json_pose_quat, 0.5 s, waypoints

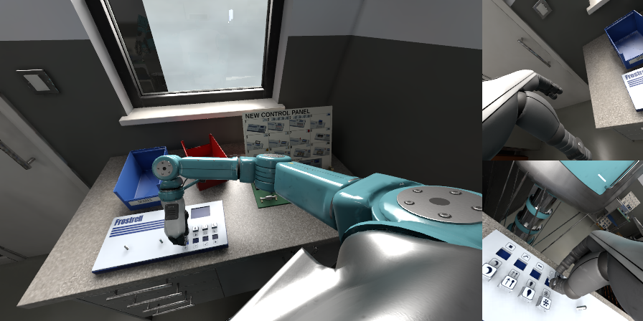R 382 -44 66, -1 0 -100, -85 53 1, 3, tips 15 34 124, 16 59 125, 7 45 63. L 419 321 352, 0 0 -100, -100 0 0, 96, tips 15 12 123, 21 -106 124, 4 -106 125. Base. Head -37 41. Camera 104 -50 566, 60 -45 -66, -60 -80 0
{"right": {"position": [0.382, -0.044, 0.066], "rotation": [0.003, 0.485, -0.875, -0.001], "gripper": 0.003, "thumb": [0.015, 0.034, 0.124], "index": [0.016, 0.059, 0.125], "middle": [0.007, 0.045, 0.063]}, "left": {"position": [0.419, 0.321, 0.352], "rotation": [0.000, 0.707, -0.707, 0.000], "gripper": 0.096, "thumb": [0.015, 0.012, 0.123], "index": [0.021, -0.106, 0.124], "middle": [0.004, -0.106, 0.125]}, "base": [0.000, 0.000, 0.000], "head": [-0.643, 0.719]}

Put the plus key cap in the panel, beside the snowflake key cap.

{"right": {"position": [0.382, -0.041, 0.061], "rotation": [0.000, 0.486, -0.874, -0.004], "gripper": 0.000, "thumb": [0.016, 0.046, 0.120], "index": [0.018, 0.048, 0.121]}, "left": {"position": [0.419, 0.320, 0.352]}}
